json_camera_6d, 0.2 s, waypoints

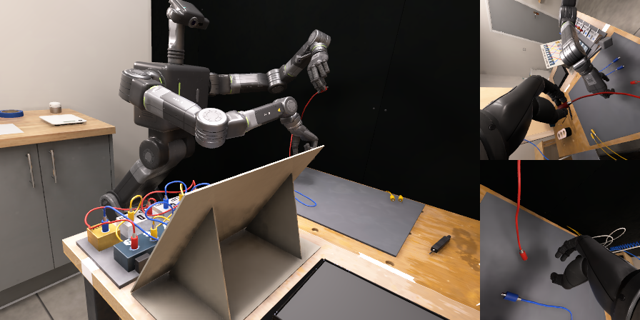R 244 -4 1124, -1 99 16, 91 -6 42, 33, tips 15 23 125, 24 71 125, 6 71 125, -10 40 66, -21 39 59. L 312 -275 1098, 34 94 -4, 62 -20 76, 9, tips 15 -33 125, 24 -57 125, 6 -57 125, -10 -43 56, -22 -42 51. Base. Camera 1292, 8 -95 -32
{"right": {"position": [0.244, -0.004, 1.124], "rotation": [-0.424, -0.153, 0.892, 0.905, -0.060, 0.420], "gripper": 0.033, "thumb": [0.015, 0.023, 0.125], "index": [0.024, 0.071, 0.125], "middle": [0.006, 0.071, 0.125], "ring": [-0.010, 0.040, 0.066], "little": [-0.021, 0.039, 0.059]}, "left": {"position": [0.312, -0.275, 1.098], "rotation": [-0.705, 0.282, 0.650, 0.621, -0.195, 0.759], "gripper": 0.009, "thumb": [0.015, -0.033, 0.125], "index": [0.024, -0.057, 0.125], "middle": [0.006, -0.057, 0.125], "ring": [-0.010, -0.043, 0.056], "little": [-0.022, -0.042, 0.051]}, "base": [0.000, 0.000, 0.000]}

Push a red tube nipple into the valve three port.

{"right": {"position": [0.236, -0.005, 1.137], "rotation": [-0.348, -0.143, 0.926, 0.937, -0.063, 0.343], "gripper": 0.033, "thumb": [0.015, 0.023, 0.125], "index": [0.024, 0.071, 0.125], "middle": [0.006, 0.071, 0.125], "ring": [-0.010, 0.040, 0.066], "little": [-0.021, 0.039, 0.059]}, "left": {"position": [0.312, -0.275, 1.098], "rotation": [-0.706, 0.282, 0.650, 0.621, -0.195, 0.759], "gripper": 0.000, "thumb": [0.016, -0.044, 0.122], "index": [0.023, -0.052, 0.124], "middle": [0.006, -0.053, 0.124], "ring": [-0.011, -0.043, 0.055], "little": [-0.021, -0.042, 0.051]}, "base": [0.000, 0.000, 0.000]}
